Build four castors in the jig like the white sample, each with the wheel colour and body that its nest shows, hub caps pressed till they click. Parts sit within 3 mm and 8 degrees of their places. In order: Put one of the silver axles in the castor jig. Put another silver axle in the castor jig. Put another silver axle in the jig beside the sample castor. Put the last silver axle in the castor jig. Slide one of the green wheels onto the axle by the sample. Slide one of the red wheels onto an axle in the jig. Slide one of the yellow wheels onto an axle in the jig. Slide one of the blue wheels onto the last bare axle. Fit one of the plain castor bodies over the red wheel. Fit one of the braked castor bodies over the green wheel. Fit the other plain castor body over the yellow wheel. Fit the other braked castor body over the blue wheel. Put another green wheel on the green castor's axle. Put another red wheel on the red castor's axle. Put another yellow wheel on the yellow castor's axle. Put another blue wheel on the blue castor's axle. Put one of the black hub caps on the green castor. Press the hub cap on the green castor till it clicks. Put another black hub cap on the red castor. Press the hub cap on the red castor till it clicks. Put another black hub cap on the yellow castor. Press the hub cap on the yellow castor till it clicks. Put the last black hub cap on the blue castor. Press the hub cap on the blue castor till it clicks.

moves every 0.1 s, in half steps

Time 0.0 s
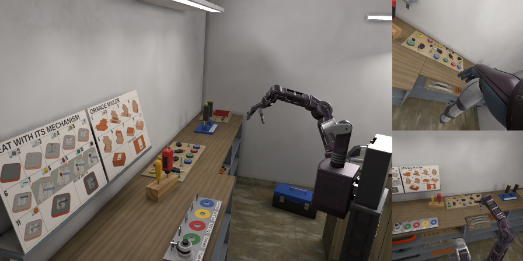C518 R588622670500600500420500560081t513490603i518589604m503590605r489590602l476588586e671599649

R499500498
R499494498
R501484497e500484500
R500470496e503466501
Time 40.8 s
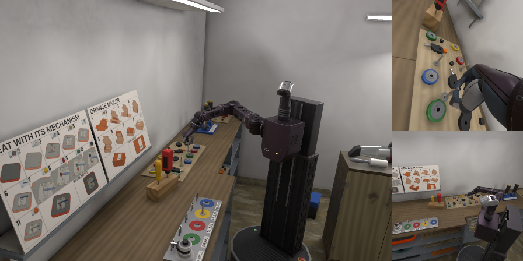C518 R492681711499600500419500442000t515529590i516545592m505537555r492535549l482534545e567627758

R524496386e455508482
R522496387
R522498387
R522498387
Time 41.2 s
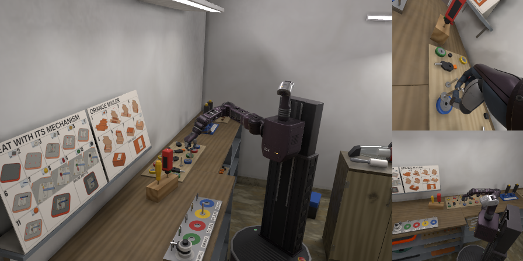C518 R497681685500600500419500442000t515529590i516545592m505537554r492536549l481535544e556629753

R522498387
R522496387
R524496386
R524496386500498500500
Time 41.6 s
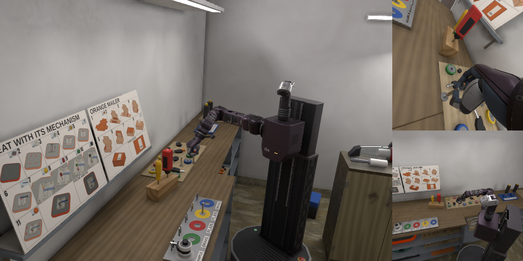C518 R502680662500600500418500442000t515529590i516545592m505537554r492536549l481535544e540635741

R524498386
R523498388e433520406
R523498388e440512396
R524496386498500501500e448504394
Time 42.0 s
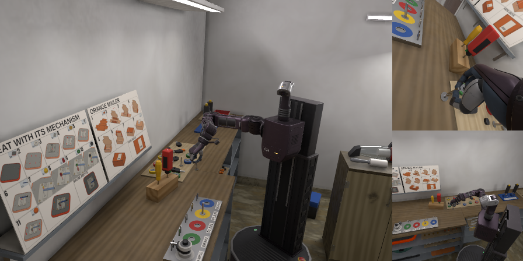C518 R507680639500600500419500441000t515529590i516545592m505537554r492536549l481535544e525639720

R525496387e457484390
R524496390e466466385
R524496390
R525496387
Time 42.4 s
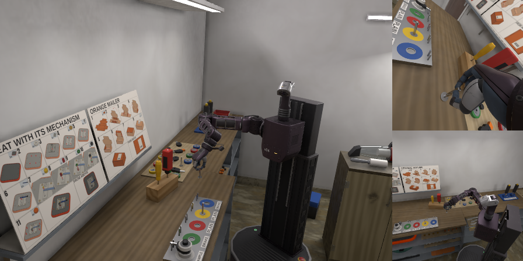C518 R511679615500600500419500442000t515529590i516545592m505537554r492536549l481535544e518635697

R525496387
R525496387
R525496392
R523496397
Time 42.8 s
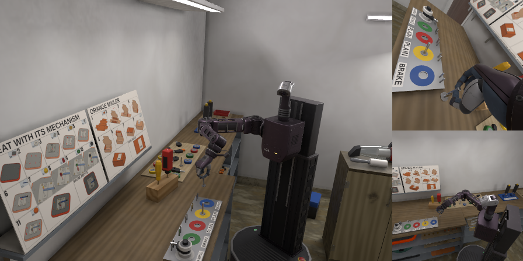C518 R516679592500600500419500442000t515529590i516545592m505537554r492536549l481535544e518636672

R519500408
R517508422
R513516445
R508524467
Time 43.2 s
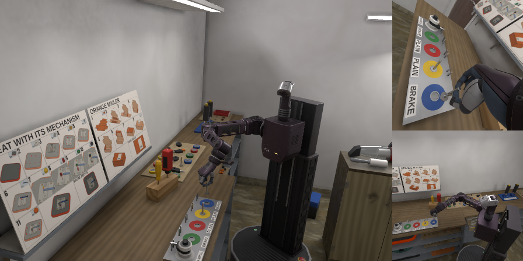C518 R519681576500600500419500442000t515529590i516545592m505537554r492536549l481535544e523637657

R505520484
R504510494
hold
hold
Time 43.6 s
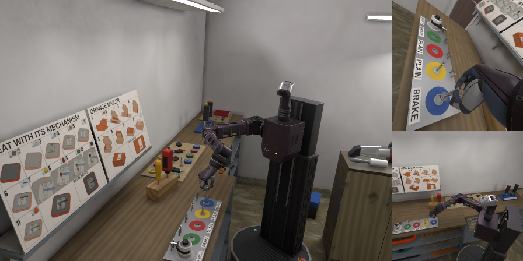C518 R520683573500600500419500442000t515529590i516545592m505537554r492536549l481535544e524639655

hold
Re506410490
Re510384488
R497494504
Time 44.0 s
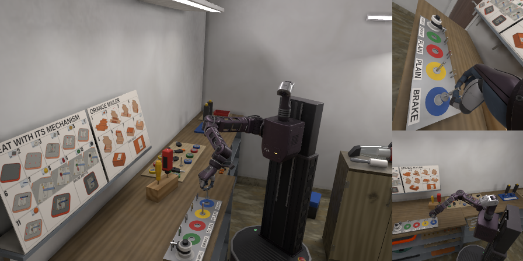C518 R520683573499600499419499441000t515529590i516545592m505537554r492536549l481535544e525626653

hold
hold
hold
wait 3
R503498501
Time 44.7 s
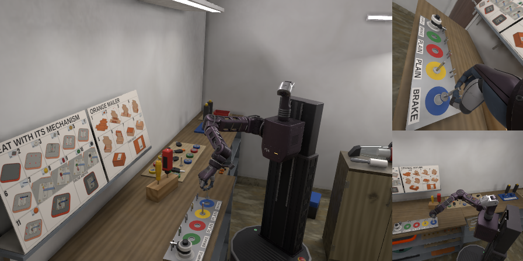C518 R519684574500600499419500442000t515529590i516545592m505537554r492536549l481535544e525625653

R505498502
hold
hold
hold
R503504501
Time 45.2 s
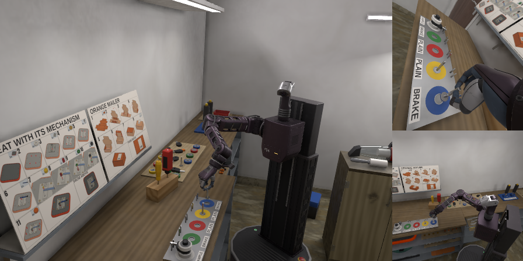C518 R520683574500600499419499442000t515529590i516545592m505537554r492536549l481535544e525625653

R503510501
R503518501
R503522501
R504522500
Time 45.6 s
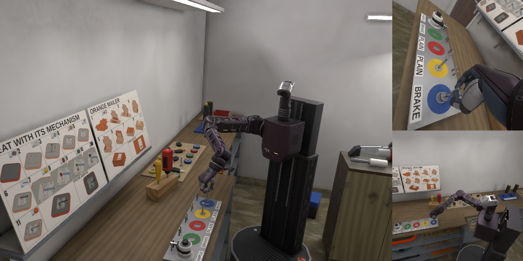C518 R520688574500600500419500442000t515529590i516545592m505537554r492536549l481535544e525627653

R504520498
R502514499
R502510499
R503506501
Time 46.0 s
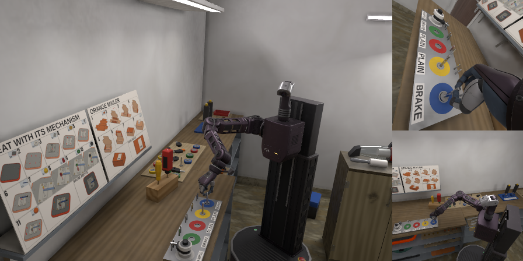C518 R520691574500600499419500442000t515529590i516545592m505537554r492536549l481535544e525629653

R503506501
hold
hold
hold
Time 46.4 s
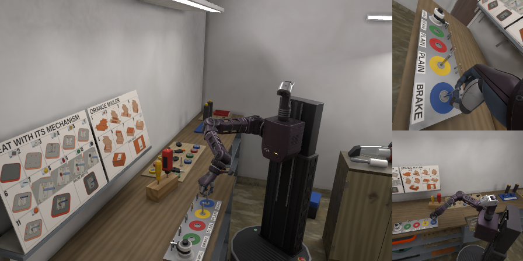C518 R520691574500600499419500442000t515529590i516545592m505537554r492536549l481535544e525630653

Rt500503499i500496498
Rt500501500i500499499
Rt500499500i500501500
Rt500497500i500503500
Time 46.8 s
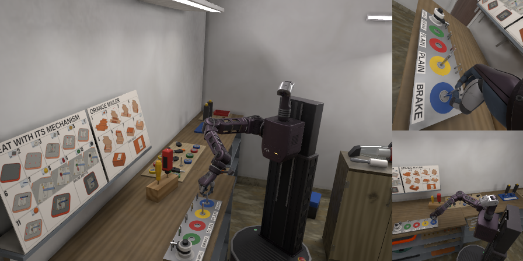C518 R520691574500600499419500442001t515528591i516546592m505537554r492536549l481535544e525630653

Rt500495500i500505500
Rt500491500i499512499m500500504r500498502l500499502
Rt500495500i499509499m500500505r500499504l500499503
Rt500499500i499505500m500500505
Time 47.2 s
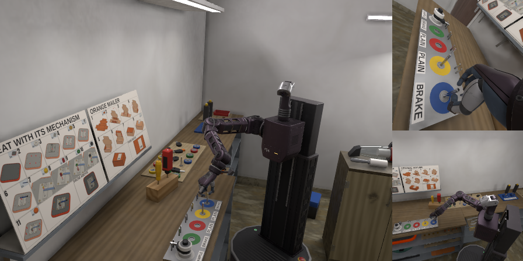C518 R520691574500600499419500442013t515521591i515556591m505537558r492534551l481534547e525630653

R504496500t500502500m500500505r500500503l501499503
R503476501
R500456509r500500502l501499502
R491446536
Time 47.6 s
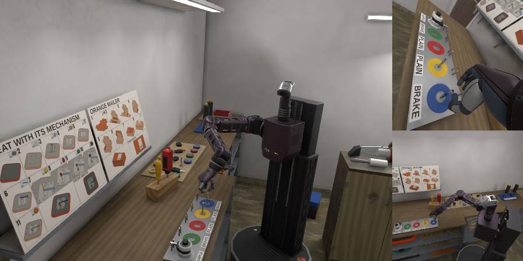C518 R520686575500600499419499441011t515523591i515556592m505537562r492535554l482533549e525627654

R481452565r500500502l500500501e479464566
R471468590503500501500e476468588
R468484603r500499501
R466492608
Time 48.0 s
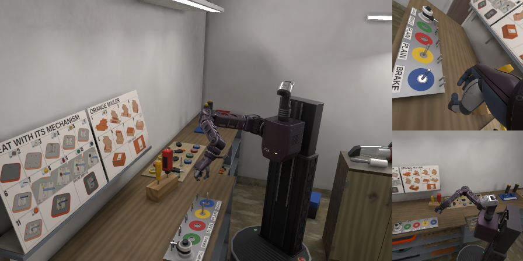C518 R513680594499600500419499442011t515523591i515556592m505537562r492534555l482533550e520622671

R466494608
R466496608
R466496608e506504615
R465496609e515506615
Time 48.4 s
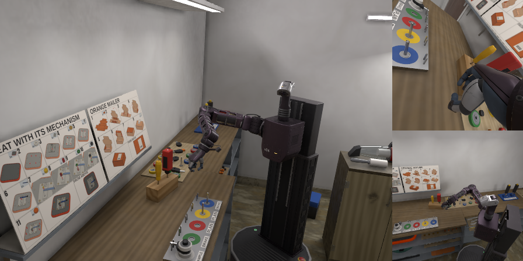C518 R505679617499600500419499441011t515523591i515556592m505537562r492534555l482533550e519623695

R465496609e523510614
R466498608
R466496608
R466496608
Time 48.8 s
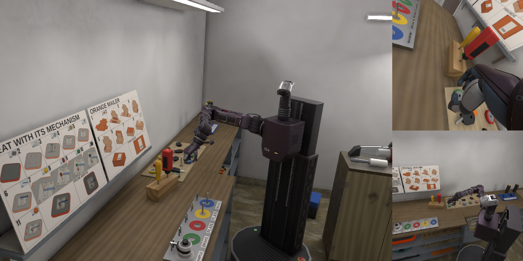C518 R499679637499600500419499441011t515523591i515556592m505537562r492534555l482533550e525626718

R466496608
R465496609
R466496606
R466498604
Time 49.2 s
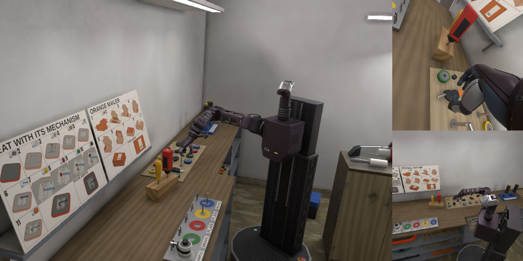C518 R490678663499600500419500442011t515523591i515556592m505537562r492534555l482533550e536632736

R467498601
R473504585
R478510569
R485520543e521514514
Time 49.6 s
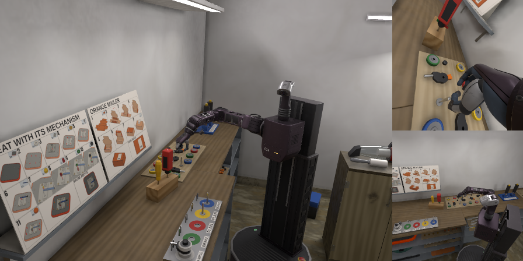C518 R485679679499600500419500442011t515523591i515556592m505537562r492534555l482533550e545637745

R491524522e510512506
R497518508
hold
hold
hold
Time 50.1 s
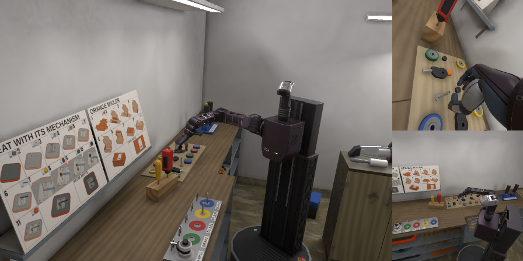C518 R484683681499600500419500442011t515523591i515556592m505537562r492534555l482533550e546638746

hold
hold
R501500497
R500500496
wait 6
R499502498
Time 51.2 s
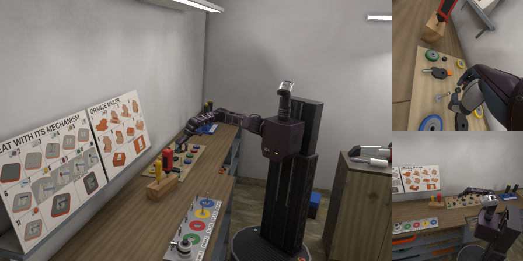C518 R484683681499600501419500442011t515523591i515556592m505537562r492534555l482533550e546638746

R498508496499502498500
R498518496
R501528497
R502534499
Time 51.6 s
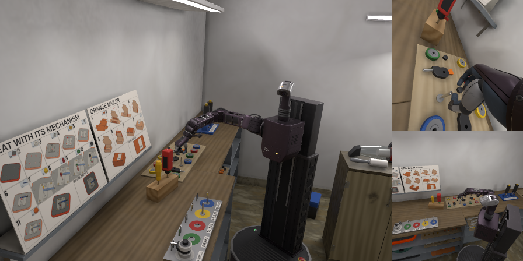C518 R483686681500600500418500442011t515523591i515556592m505537562r492534555l482533550e545638745

R502532499
R502524499
R502518499t500505500i500494500
R501510497
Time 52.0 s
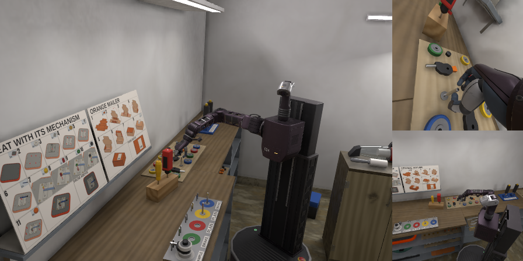C518 R483692681500600500418500442010t515523591i515555592m505537562r492534555l482533550e545638745

R501506497
Ri501494500
Ri501494500
Rt500501500i501494500
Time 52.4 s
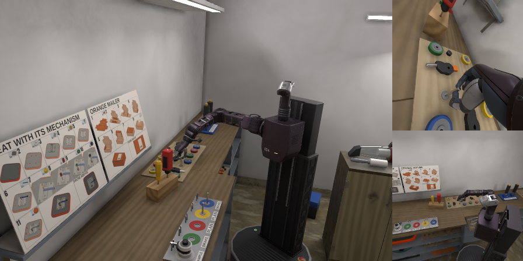C518 R483693681500600500418500442002t515528591i515547592m505537562r492534555l482533550e545638745

Rt500498500i500498499
Rt500501498i500497497m500500499r500500499l500500499
Ri500498498m500500497r500500498l500500498
Rt501504498i501497499r500500497
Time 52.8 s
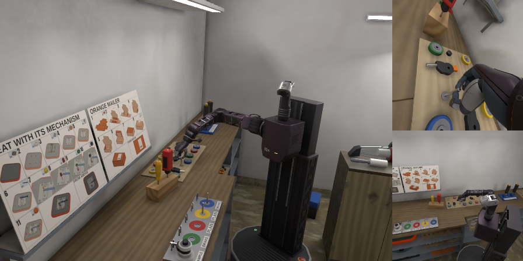C518 R483693681500600500418500442001t515527590i516545591m506537561r492534555l482533549e545638745

Rm500500497l501500498
Rm500500497r500500498l501500498
R501488497t500504499i500497498r500500498
R503466496m500500498l500501498
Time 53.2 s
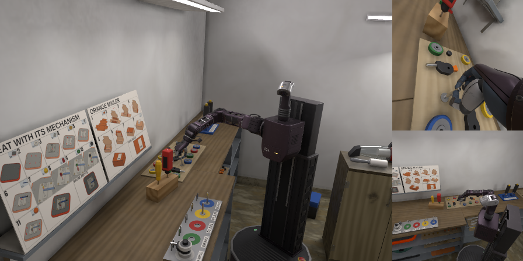C518 R483692681500600500418500442000t515528590i516545592m506537557r492534552l483533547e545638745

R505452478i500496498r500501498
R510450448
R516460419
R517474400m500500499r499501499
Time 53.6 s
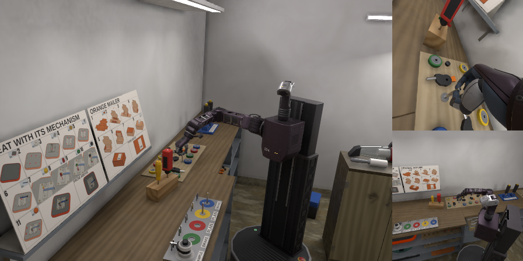C518 R485683672500600500418500442000t514528590i516545592m506537556r492534550l482534545e541635741

R519488390
R521494389500498500500l500500499e446464426
R521494389e447464419
R519492390t501504499m500501499r500501499
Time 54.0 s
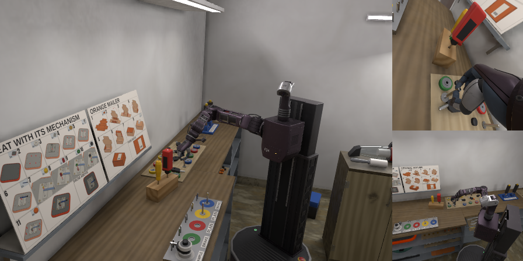C518 R489681649500600500419500442000t514528590i516545592m506537555r491535549l482534545e529629726

R523496388l500501499
R521494389
R521494389
R519494390
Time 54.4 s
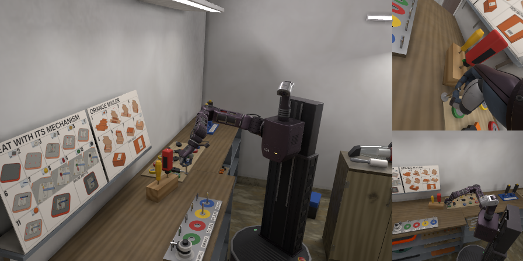C518 R493680626500600501419501442000t515528590i516545592m506538555r491536549l482535544e521624706

R522494391e484482394
R521494389
R521494389
R522494391
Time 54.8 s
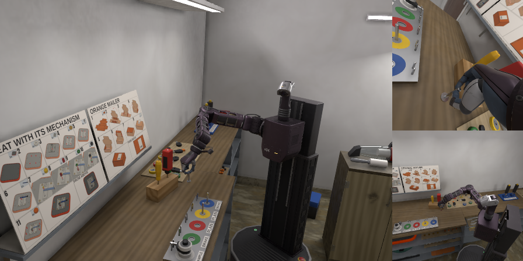C518 R497679603500600501419501442000t515528590i516545592m506538555r491536549l482535544e518622683

R522494391
R522494391e520500396
R522494391e528502395
R520494396e534506398
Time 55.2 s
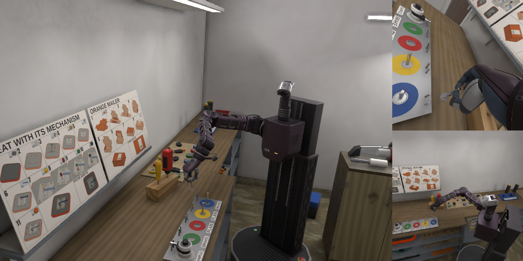C518 R501678580501600501419501442000t515528590i516545592m506538555r491536549l482535544e522622661

R519494408
R516494423
R512496438
R510496453
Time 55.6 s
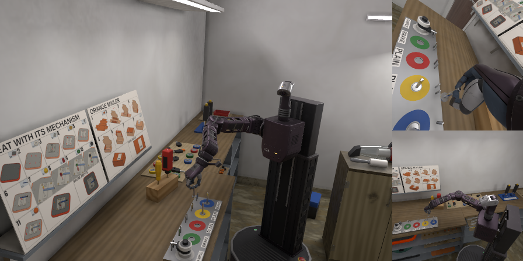C518 R504678564501600501419501442000t515528590i516545592m506538555r491536549l482535544e530625645

R507498470
hold
hold
hold
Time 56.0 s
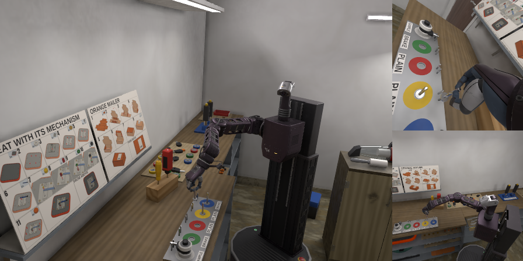C518 R505678560500600500419500442000t515528590i516545592m506538555r491536549l482535544e532626641

hold
hold
R503498501
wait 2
R503498501 B502502500
B509510500
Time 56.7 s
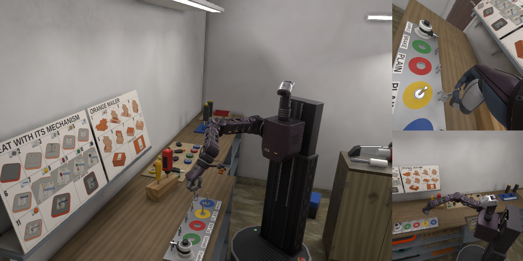C518 R505677560500600500419500442000t515528590i516545592m506538555r491536549l482535544e532626641

B519520500
B528530499
B535537499
B541543499
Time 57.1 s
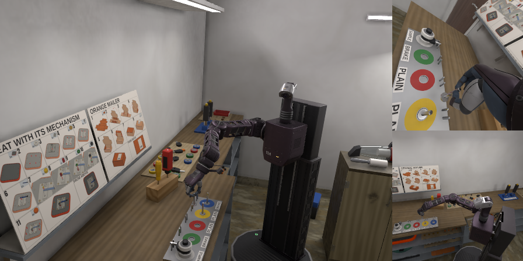C518 R504677547500600500419500442000t515528590i516545592m506538555r491536549l482535544e532626625

B543545499
B542545499
B539541499
B534536500
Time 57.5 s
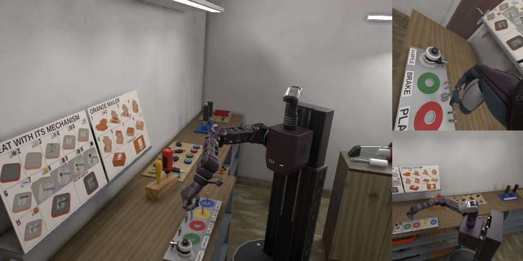C518 R502678518500600500419500442000t515528590i516545592m506538555r491536549l482535544e530626600

B526528500
B517519500
B508508499
hold
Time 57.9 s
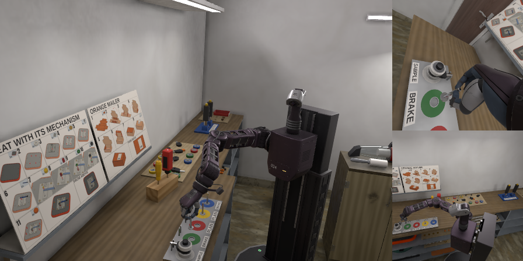C518 R501678506500600501419500442000t515528590i516545592m506538555r491536549l482535544e529625588

hold
hold
hold
hold
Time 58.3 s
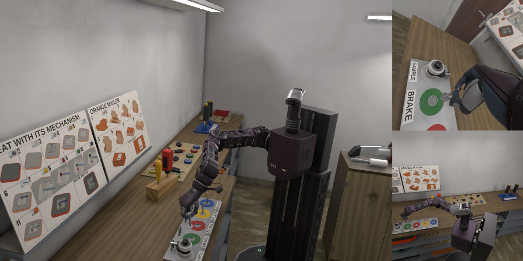C518 R501677508500600500418500442000t515528590i516545592m506538555r491536549l482535544e529626588

hold
hold
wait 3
R506504499
R510508497
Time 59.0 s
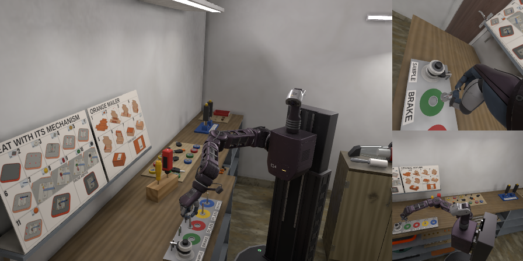C518 R501677507500600500418500442000t515528590i516545592m506538555r491536549l482535544e529626588

R512510496
R509512496
R505524497
R504536500
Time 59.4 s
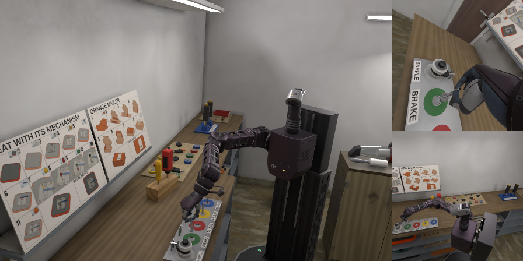C518 R502681506500600500419500442000t515528590i516545592m506538555r491536549l482535544e529628587

R503540501
R503536501
R504526498
R502518499
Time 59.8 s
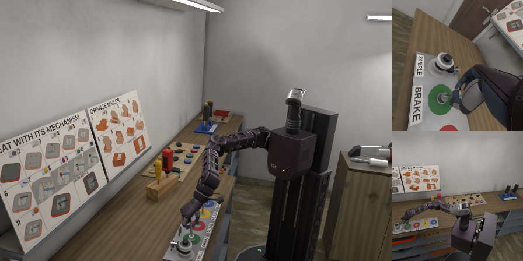C518 R502689506500600500419500442000t515528590i516545592m506538555r491536549l482535544e529632587

R503512501
R503508501
R503506501
R502506499
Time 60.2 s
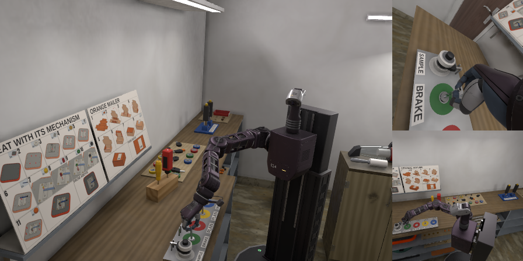C518 R502691506500600500418500442000t515528590i516545592m506538555r491536549l482535544e529633587

hold
hold
hold
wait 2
R503500501
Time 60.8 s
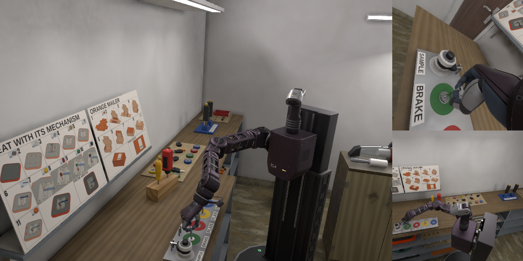C518 R502691506500600500418500442000t515528590i516545592m506538555r491536549l482535544e529634587

hold
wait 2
Rt500502499i500498499
Rt500500501i500499500
Rt500498500i500502500
